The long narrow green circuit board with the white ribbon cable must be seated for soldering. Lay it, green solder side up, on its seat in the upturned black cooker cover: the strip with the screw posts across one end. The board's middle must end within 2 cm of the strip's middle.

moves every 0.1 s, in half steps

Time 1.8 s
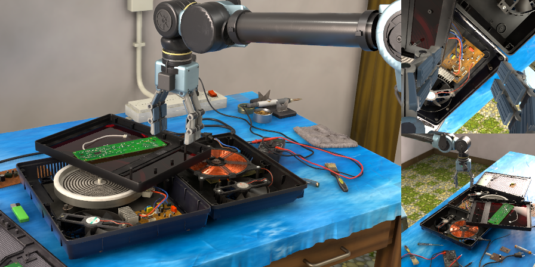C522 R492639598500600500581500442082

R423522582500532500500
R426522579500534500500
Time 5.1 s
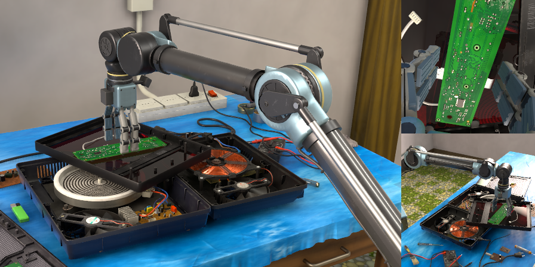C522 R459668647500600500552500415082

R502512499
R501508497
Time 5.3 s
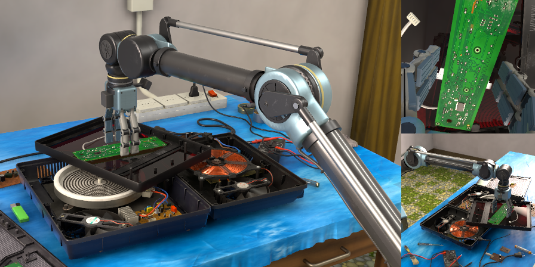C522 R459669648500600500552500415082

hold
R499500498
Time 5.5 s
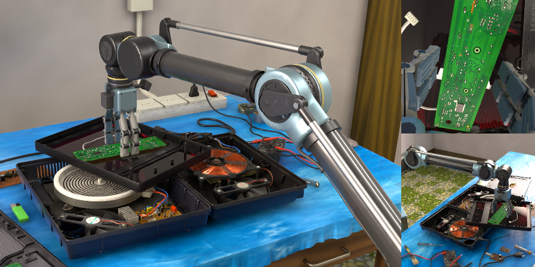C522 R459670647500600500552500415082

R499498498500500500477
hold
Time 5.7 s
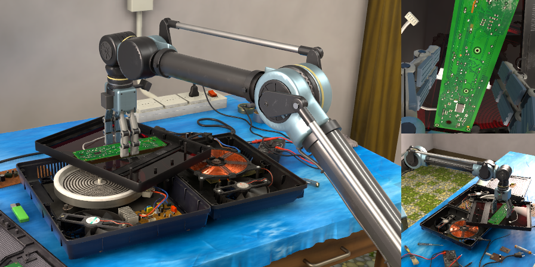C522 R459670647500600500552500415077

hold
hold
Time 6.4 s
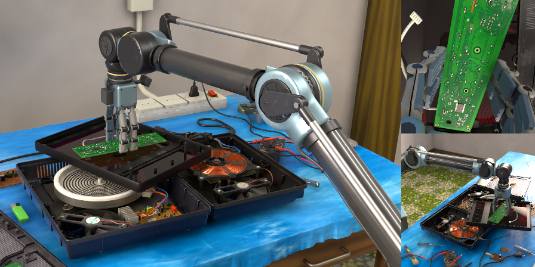C522 R459666647501600500552500415065

R526466479501486502500
R538480472501474502500
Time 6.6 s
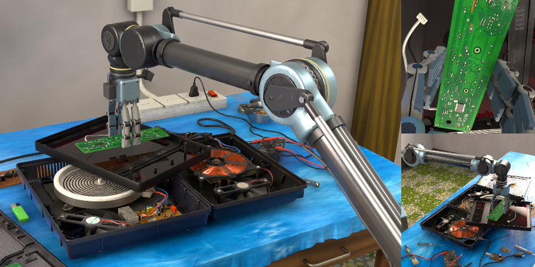C522 R462662645500600500555500417065

R549490461500468500500
R554494457499468498500
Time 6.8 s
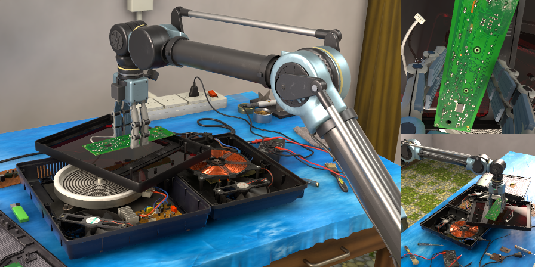C522 R467662642500600501565501424065

R553496460499470498500
R544496465500474500500
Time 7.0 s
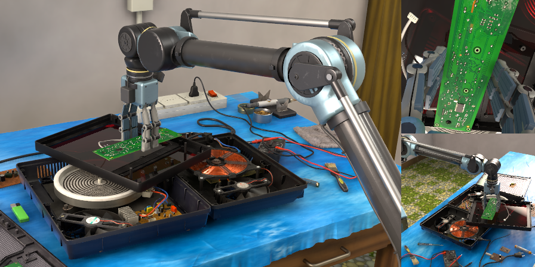C522 R472662638500600501573501432065

R531498475500482500500
R519496484499490498500
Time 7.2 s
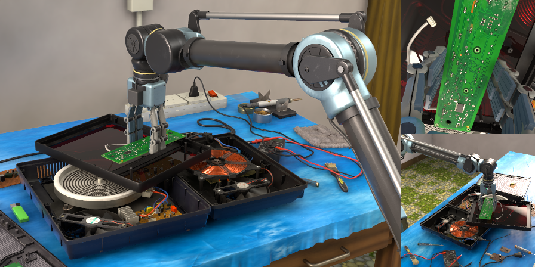C522 R476662635499600501578501437065

R508498493499496498500
R501496497500498500500
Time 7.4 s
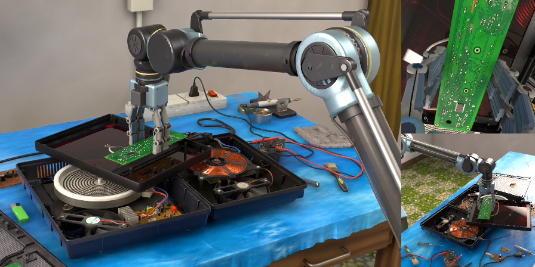C522 R477662634500600501579500439065

R499498498
hold
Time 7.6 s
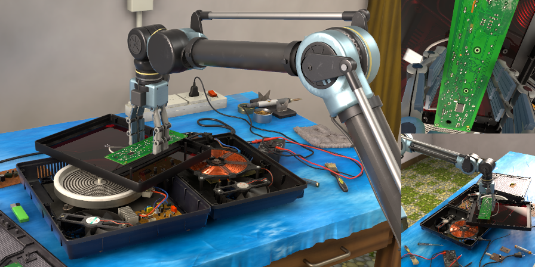C522 R477662634500600501579501439065

R501498497
R508496493
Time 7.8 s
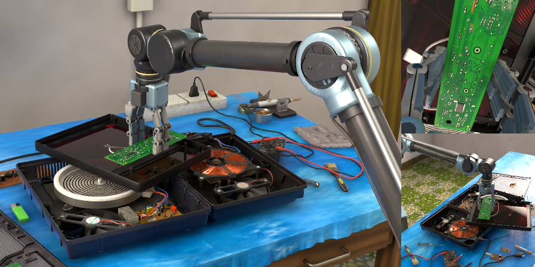C522 R477662634500600501579501439065

R516498485
R529498476
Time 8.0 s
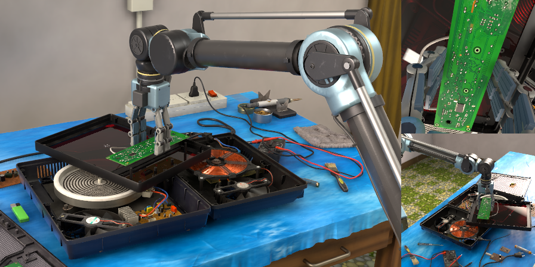C522 R479662633500600501579501439065

R538500470
R536500471499498498500
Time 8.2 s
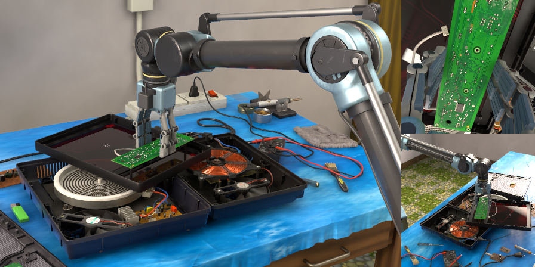C522 R482662630500600501579501439065

R525500477
R516504485
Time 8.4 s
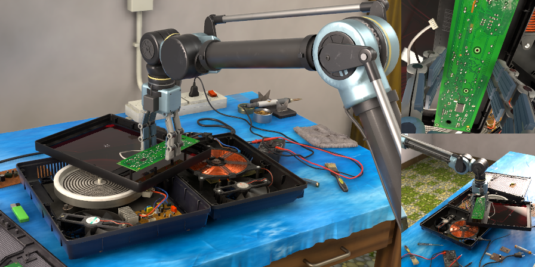C522 R485662628500600501580500440065

R508506493
R503508497
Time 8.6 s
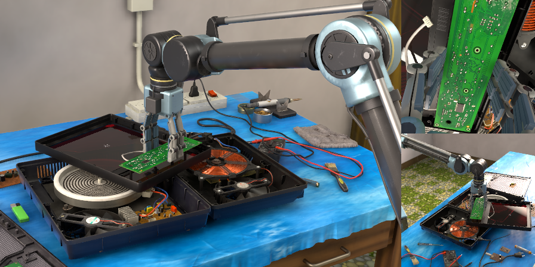C522 R486663627500600501580500440065

R501510497
R499510498
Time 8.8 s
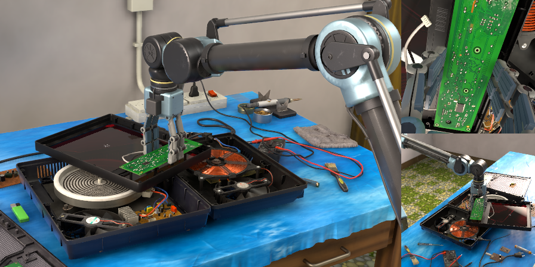C522 R487665627501600501580500440065

R499508498
R499502498
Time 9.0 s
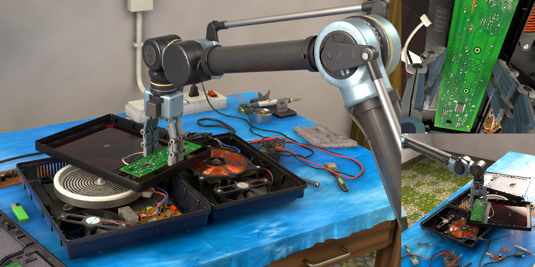C522 R486666627501600500580500440065

hold
hold
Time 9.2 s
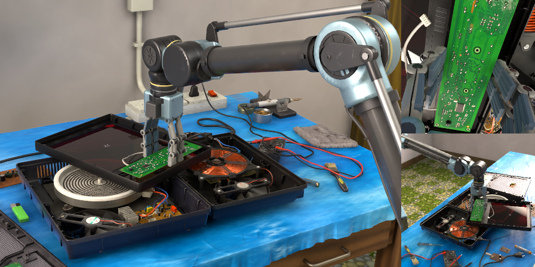C522 R486666627501600500580500440065

R499504498
R499510498
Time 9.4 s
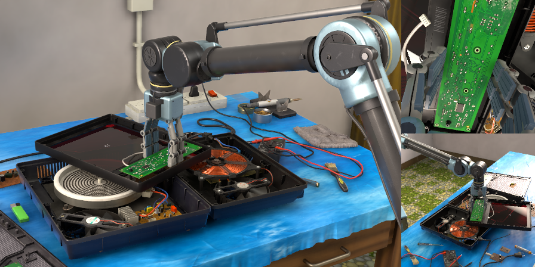C522 R486667627501600501580500440065

R499512498
R499510498
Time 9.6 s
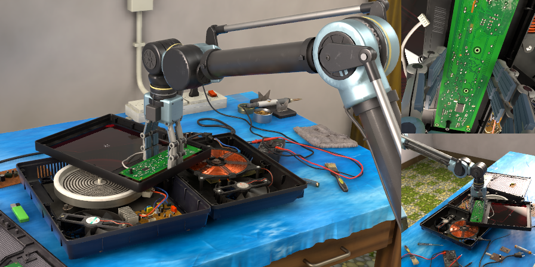C522 R486668627501600501580500440065

R499506498
R499502498500500500510
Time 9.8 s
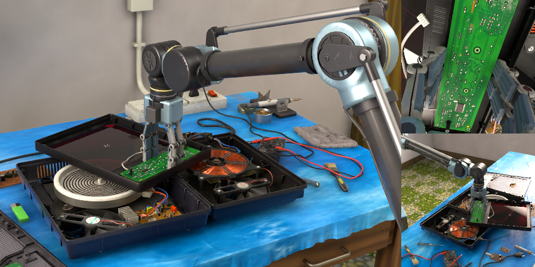C522 R486669627500600500580500440065

R501500497500500500504
R499498498
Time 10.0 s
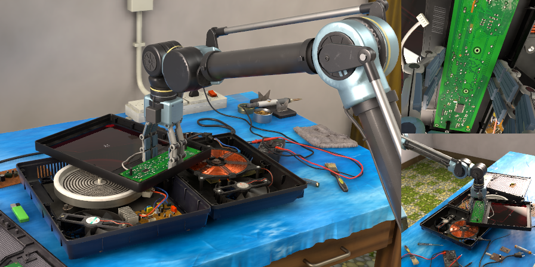C522 R486669627500600500580500440069

R499488498
R499478498
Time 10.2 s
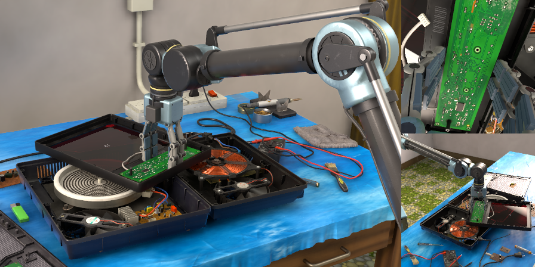C522 R486668627500600500580500440069

R501460497
R500444500
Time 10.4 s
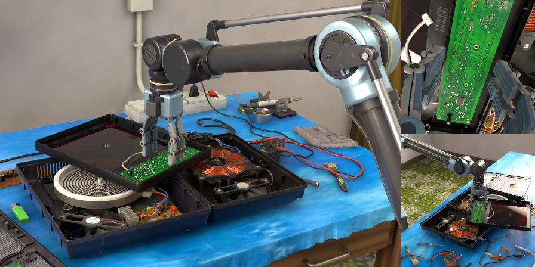C522 R486664627500600500580500440069

R499432498
R499430498500500500540
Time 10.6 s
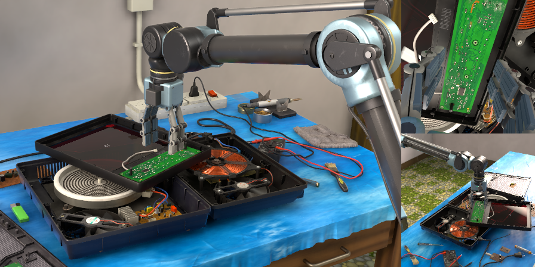C522 R486657627500600500580500440069

R501438497500500500540
R502450499500500500539
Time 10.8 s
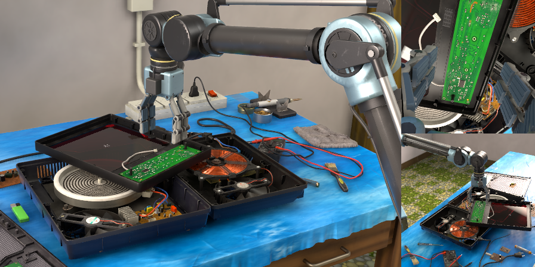C522 R486651627500600500580500440099

R499466498
R499478498
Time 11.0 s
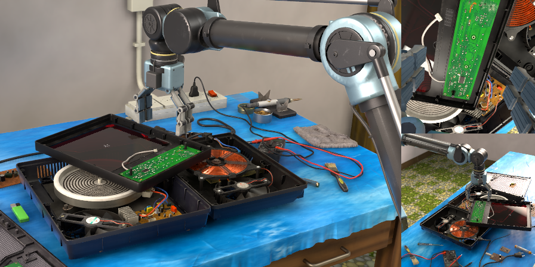C522 R486647627500600500580500440110

R499490498
hold
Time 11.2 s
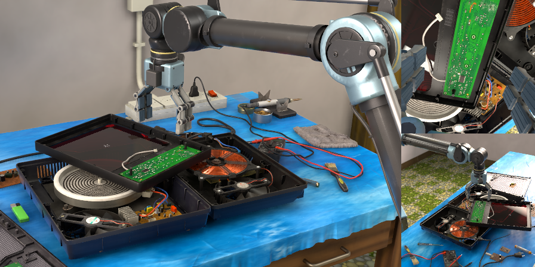C522 R486647627500600500580500440110

hold
hold
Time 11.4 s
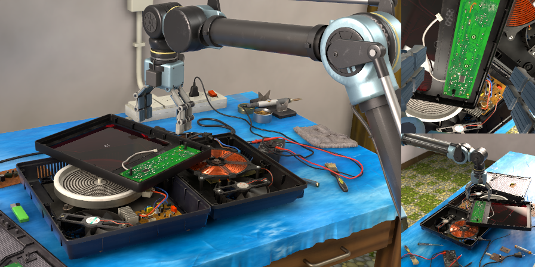C522 R486647627500600500580500440110

hold
hold
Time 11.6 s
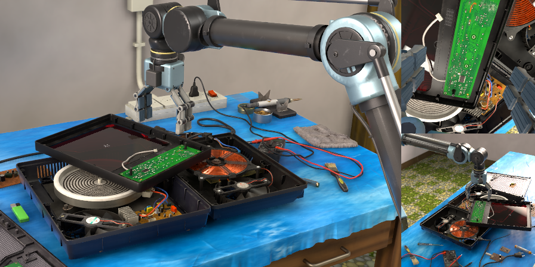C522 R486647627500600500580500440110

hold
hold
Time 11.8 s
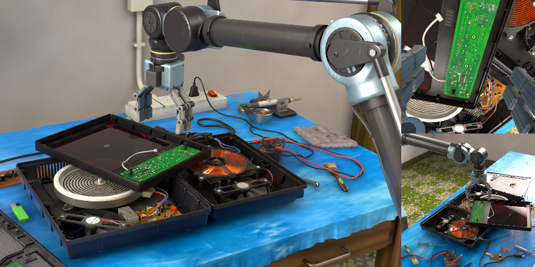C522 R486647627500600500580500440110

done
